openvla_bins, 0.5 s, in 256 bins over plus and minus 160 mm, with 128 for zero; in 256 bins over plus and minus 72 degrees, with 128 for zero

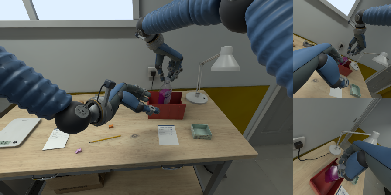R 120 -122 822, 1 84 54, 94 -19 29, 26, tips 26 49 197, 41 99 199, 10 104 200, -19 69 90. L 13 21 592, 84 24 49, 32 52 -79, 84, tips 26 -20 198, 37 -130 199, 7 -130 200, -22 -131 194. Camera 613, 0 -84 -55

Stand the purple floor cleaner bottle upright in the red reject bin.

127 160 149 128 127 128 19 128 128 128 128 128 128 128 128 128 128 128 128 128 128 128 128 128 128 140 128 128 128 128 128 128 128 128 128 128 128 128
